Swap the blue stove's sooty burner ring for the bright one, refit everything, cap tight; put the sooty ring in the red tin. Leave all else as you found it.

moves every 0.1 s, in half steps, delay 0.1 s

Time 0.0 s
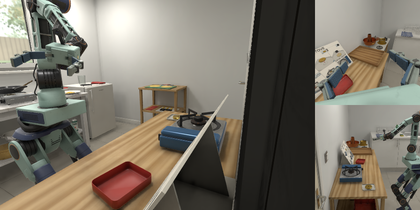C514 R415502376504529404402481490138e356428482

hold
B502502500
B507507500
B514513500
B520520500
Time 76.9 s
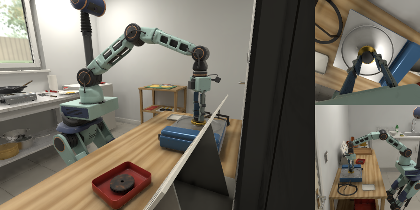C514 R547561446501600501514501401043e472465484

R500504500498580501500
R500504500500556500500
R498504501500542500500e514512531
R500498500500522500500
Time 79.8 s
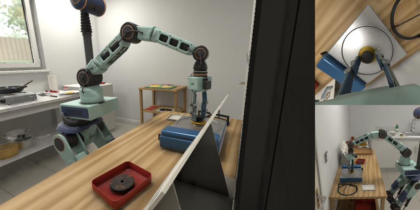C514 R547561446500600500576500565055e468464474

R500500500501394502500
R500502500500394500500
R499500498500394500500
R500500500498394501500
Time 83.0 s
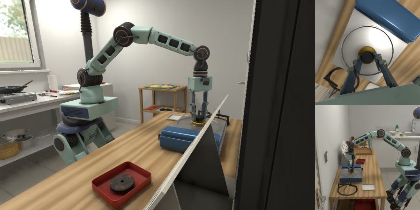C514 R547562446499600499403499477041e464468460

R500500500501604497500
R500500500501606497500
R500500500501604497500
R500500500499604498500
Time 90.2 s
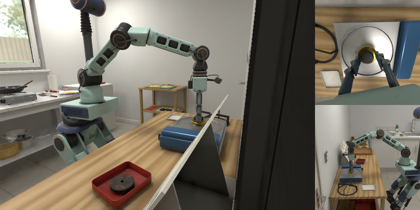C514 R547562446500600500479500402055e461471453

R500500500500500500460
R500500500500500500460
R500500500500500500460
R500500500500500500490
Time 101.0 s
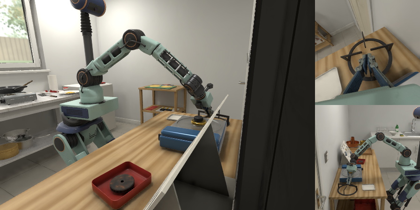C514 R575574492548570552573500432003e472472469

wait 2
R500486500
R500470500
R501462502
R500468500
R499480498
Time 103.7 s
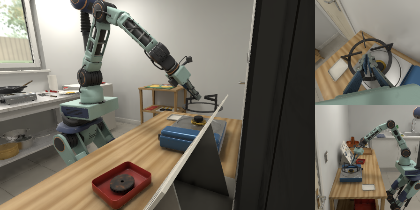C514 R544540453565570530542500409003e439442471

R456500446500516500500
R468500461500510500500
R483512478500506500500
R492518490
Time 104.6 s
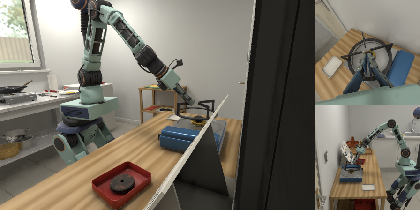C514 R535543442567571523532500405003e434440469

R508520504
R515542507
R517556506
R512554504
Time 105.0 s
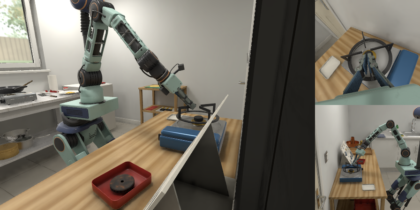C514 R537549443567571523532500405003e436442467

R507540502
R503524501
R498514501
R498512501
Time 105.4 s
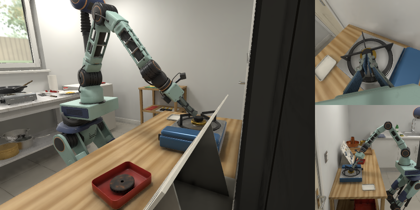C514 R539558443567571523532500405003e440446463

R499506498
hold
hold
R499504498500500500518
hold
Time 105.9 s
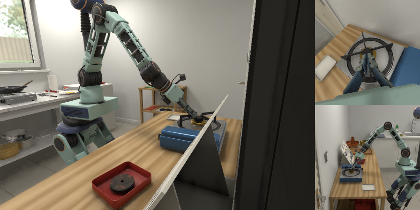C514 R539558443567570523532500405003e441447462

R500502500
hold
hold
hold
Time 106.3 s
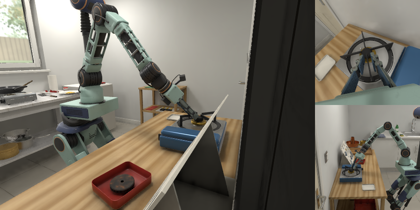C514 R539559443567570523532500405024e441447462

R489486498
R476468492
R465452487
R459444488500500500540
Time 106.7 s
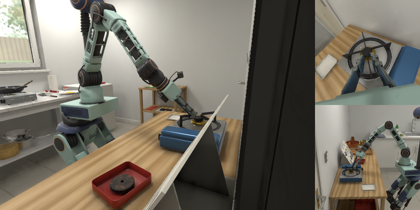C514 R535554442568570522531500405024e438445464

R454438485501500502540
R451434482501500502540
R454438485500500500540
R461446487500500500535
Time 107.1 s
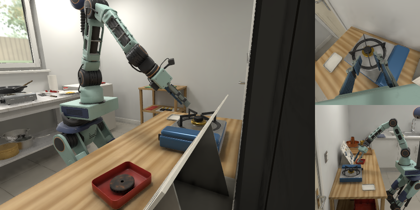C514 R525541438567570522531500405052e429438470

R471460490
R480472492
R490486497
hold
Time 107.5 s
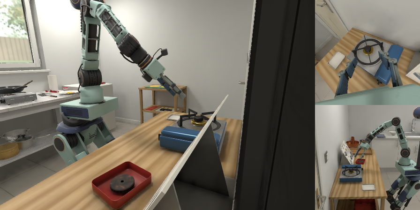C514 R519532437568570522531500405080e423434475

hold
hold
hold
hold
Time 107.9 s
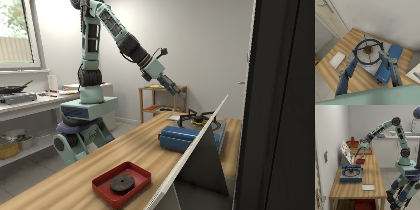C514 R519532436567570522531500405080e423434475

hold
hold
hold
hold
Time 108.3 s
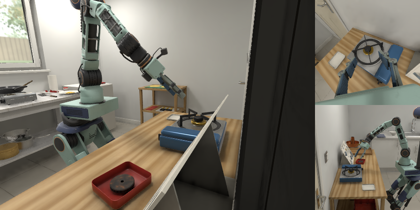C514 R519532437567570522531500405080e423434475

done
